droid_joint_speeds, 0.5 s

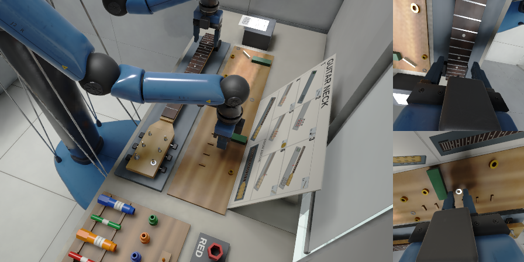R joints -16 28 64 0 -92 17, 578 -69 36, 0 0 -100, -1 -100 0, 23. L joints 18 -3 114 0 -111 -109, 392 320 81, 0 0 -100, -100 1 0, 68. Torso joints 725. Base. Camera 631 -537 742, -16 55 -82, 94 33 3

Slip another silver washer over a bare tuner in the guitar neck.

[0.00, 0.01, -0.12, 0.00, 0.11, 0.00, 0.79, 0.00, 0.00, 0.00, 0.00, 0.00, 0.00, 0.28, 0.000, 0.000, 0.000, 0.000]
